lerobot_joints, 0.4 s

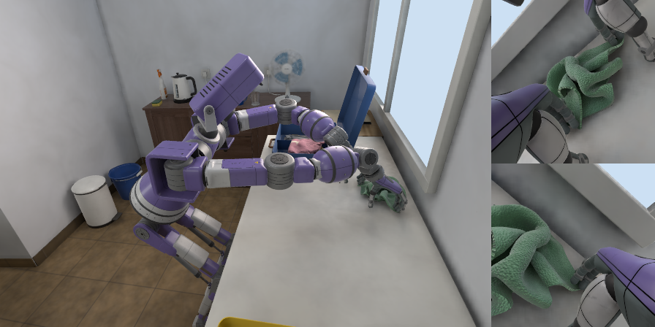R joints 123 -6 -86 25 67 -60 29, 755 0 19, -4 -5 -100, 99 9 -5, 70, tips 15 4 125, 21 89 125, 4 89 125, -13 90 122. L joints 131 30 -101 81 64 -73 61, 664 148 21, -10 13 -99, -99 -11 8, 37, tips 15 -21 124, 21 -73 125, 4 -73 125, -13 -74 121. Torso joints 285. Base. Camera 499 -897 690, -23 84 -49, 97 22 -7
{"right_j1.pos": 123.1, "right_j2.pos": -5.5, "right_j3.pos": -86.3, "right_j4.pos": 24.8, "right_j5.pos": 67.1, "right_j6.pos": -60.0, "right_j7.pos": 28.8, "right_grip.pos": 73, "right_thumb_x.pos": 14.8, "right_thumb_y.pos": 3.8, "right_thumb_z.pos": 124.6, "right_index_x.pos": 21.1, "right_index_y.pos": 88.9, "right_index_z.pos": 125.5, "right_middle_x.pos": 3.8, "right_middle_y.pos": 88.9, "right_middle_z.pos": 125.2, "right_ring_x.pos": -12.8, "right_ring_y.pos": 89.9, "right_ring_z.pos": 121.7, "left_j1.pos": 131.2, "left_j2.pos": 30.5, "left_j3.pos": -101.0, "left_j4.pos": 81.5, "left_j5.pos": 63.9, "left_j6.pos": -72.5, "left_j7.pos": 60.8, "left_grip.pos": 39, "left_thumb_x.pos": 14.9, "left_thumb_y.pos": -20.7, "left_thumb_z.pos": 124.3, "left_index_x.pos": 21.0, "left_index_y.pos": -73.2, "left_index_z.pos": 125.3, "left_middle_x.pos": 3.8, "left_middle_y.pos": -73.1, "left_middle_z.pos": 125.0, "left_ring_x.pos": -12.7, "left_ring_y.pos": -73.5, "left_ring_z.pos": 121.3, "t1.pos": 285.0, "forward.pos": 0.0, "left.pos": 0.0, "turn_left.pos": 0.0}

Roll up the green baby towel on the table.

{"right_j1.pos": 122.9, "right_j2.pos": 2.5, "right_j3.pos": -87.4, "right_j4.pos": 39.2, "right_j5.pos": 65.0, "right_j6.pos": -62.4, "right_j7.pos": 35.6, "right_grip.pos": 73, "right_thumb_x.pos": 14.9, "right_thumb_y.pos": 3.9, "right_thumb_z.pos": 124.6, "right_index_x.pos": 21.2, "right_index_y.pos": 89.8, "right_index_z.pos": 124.7, "right_middle_x.pos": 3.8, "right_middle_y.pos": 89.1, "right_middle_z.pos": 125.2, "right_ring_x.pos": -12.7, "right_ring_y.pos": 90.1, "right_ring_z.pos": 121.7, "left_j1.pos": 131.2, "left_j2.pos": 31.5, "left_j3.pos": -101.0, "left_j4.pos": 85.2, "left_j5.pos": 63.2, "left_j6.pos": -73.9, "left_j7.pos": 63.2, "left_grip.pos": 39, "left_thumb_x.pos": 15.0, "left_thumb_y.pos": -20.2, "left_thumb_z.pos": 124.3, "left_index_x.pos": 21.0, "left_index_y.pos": -73.5, "left_index_z.pos": 125.5, "left_middle_x.pos": 3.9, "left_middle_y.pos": -73.2, "left_middle_z.pos": 125.0, "left_ring_x.pos": -12.6, "left_ring_y.pos": -73.6, "left_ring_z.pos": 121.2, "t1.pos": 284.9, "forward.pos": 0.0, "left.pos": 0.0, "turn_left.pos": 0.0}
